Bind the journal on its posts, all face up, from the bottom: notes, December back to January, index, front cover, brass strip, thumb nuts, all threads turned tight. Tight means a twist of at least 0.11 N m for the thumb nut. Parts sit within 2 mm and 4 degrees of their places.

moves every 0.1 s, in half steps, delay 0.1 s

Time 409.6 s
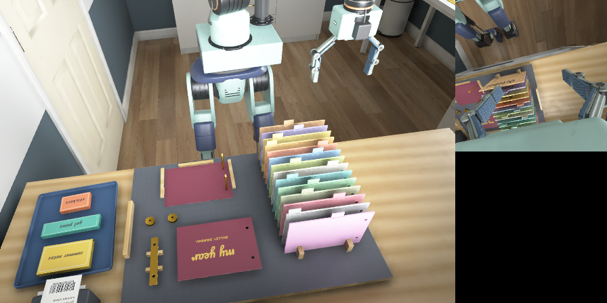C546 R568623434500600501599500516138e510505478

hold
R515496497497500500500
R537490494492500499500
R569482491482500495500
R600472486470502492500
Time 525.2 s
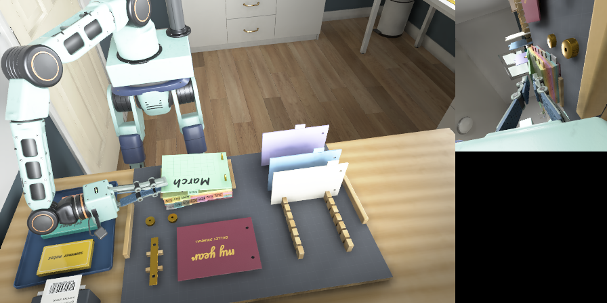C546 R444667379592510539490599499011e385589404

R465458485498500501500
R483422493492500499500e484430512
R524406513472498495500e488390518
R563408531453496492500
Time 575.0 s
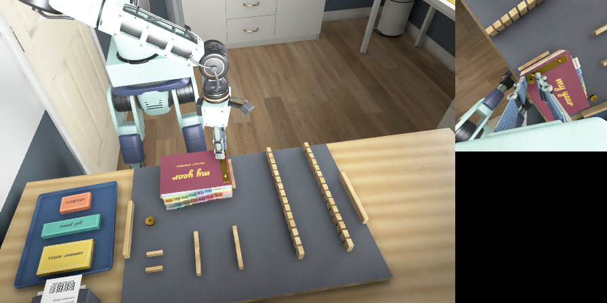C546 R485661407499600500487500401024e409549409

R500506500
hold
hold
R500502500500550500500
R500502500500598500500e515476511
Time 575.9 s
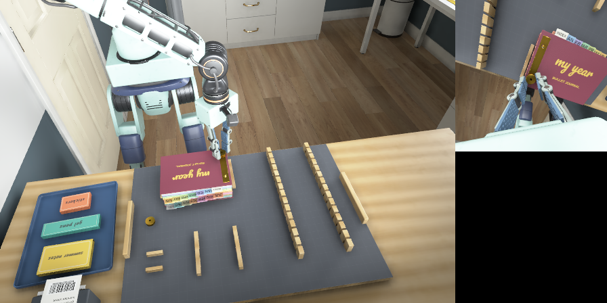C546 R485662407500600500420500440024e413542412

R498502497500618500500
R498502497500620500500
R496502498498620501500e531470523
R496502498498620501500
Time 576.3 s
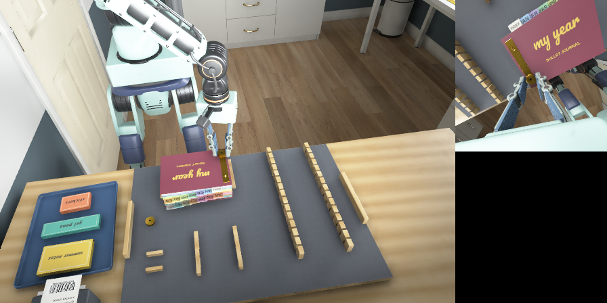C546 R485662407500600501403500523024e418536416

R496502498500618500500
R494502499501620502500
R494502499500618503500
R494502499500620503500
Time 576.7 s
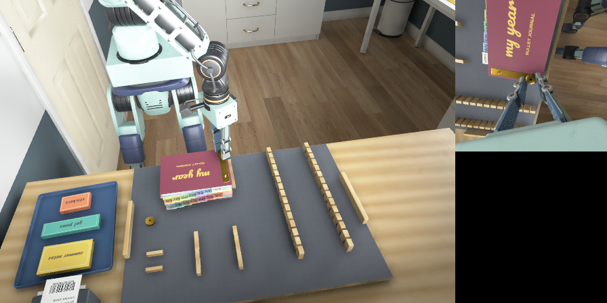C546 R486662407501600500456500590024e425530422

R493502500501618502500
R493502500500620500500e533480526
R494502502500620503500
R494502502501618502500
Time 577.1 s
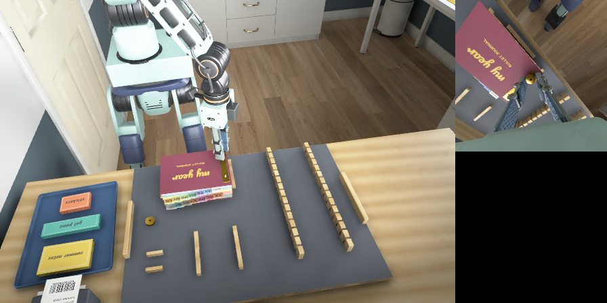C546 R485662407501600500542500591024e433525428

R494502502501620502500
R495502503501620502500
R495502503501618502500
R495502503500618500500e530492525
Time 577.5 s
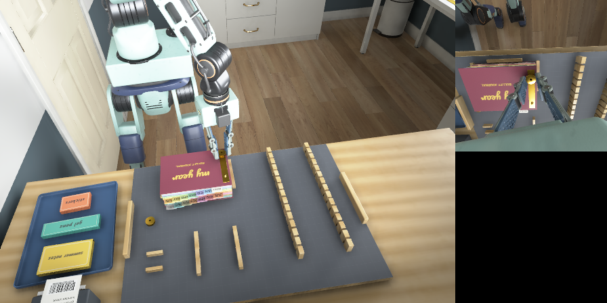C546 R485662406500600500597500524024e440521434

R498502504500618500500
R498502504500620500500
R498502504500618500500
R500502503500618500500
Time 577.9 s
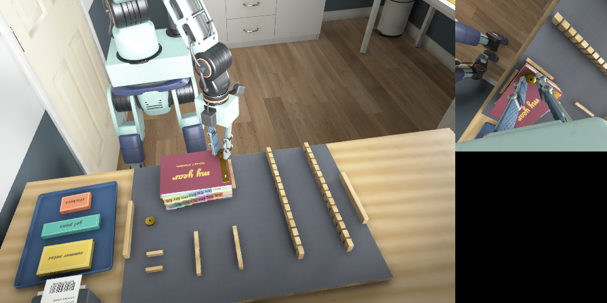C546 R485662407500600500580500440024e447520439

R500502503500620500500
R500502503500620500500e528500522
R498502501500618500500
R500502500500610500510
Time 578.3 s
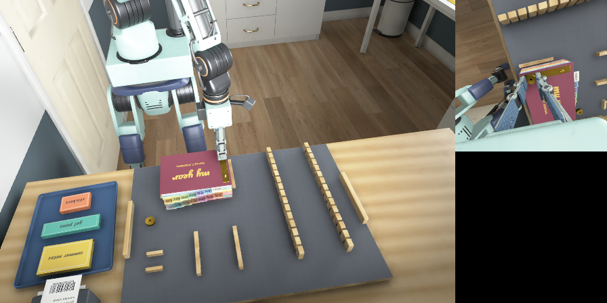C546 R485662407499600500505500400024e454519445

R500502500500574500508
R500502500500534500500
R500500500500510500500
R500500500
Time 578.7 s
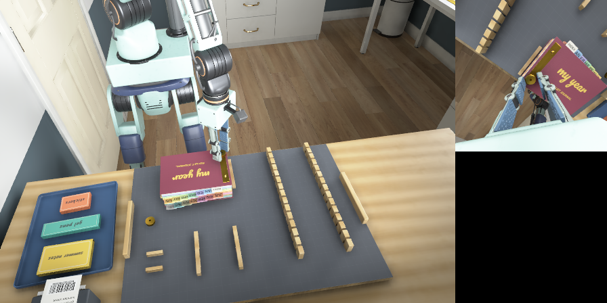C546 R485662407500600500450500413032e458519448

hold
R500500500500500500500
R500500500
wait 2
R500500500500450500500
